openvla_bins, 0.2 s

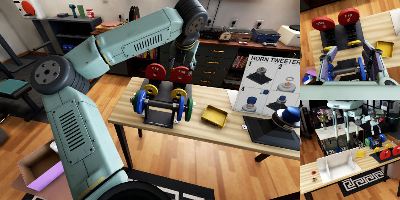R 136 -145 565, 13 29 95, 90 36 -24, 72. Base. Camera 1350, 0 -72 -70

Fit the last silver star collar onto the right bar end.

128 128 128 128 128 128 153 119 111 128
